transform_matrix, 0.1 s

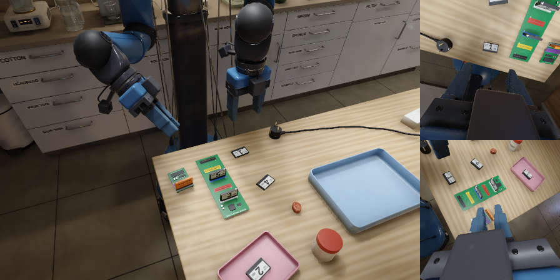R 491 -260 1044, 50 49 -72, 86 -38 33, 18. L 481 -60 1020, 0 1 -100, 4 -100 -1, 64. Camera 942 -363 1445, -65 29 -70, 41 91 0
right matrix: 0.111 0.861 0.496 0.491 0.781 -0.384 0.493 -0.260 0.615 0.333 -0.715 1.044; gripper: 0.018
left matrix: 0.999 0.042 -0.004 0.481 0.042 -0.999 0.005 -0.060 -0.004 -0.005 -1.000 1.020; gripper: 0.064

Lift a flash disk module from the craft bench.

right matrix: -0.056 0.872 0.486 0.498 0.775 -0.269 0.572 -0.246 0.630 0.408 -0.661 1.052
left matrix: 0.999 0.042 -0.004 0.481 0.042 -0.999 0.005 -0.060 -0.004 -0.006 -1.000 1.019
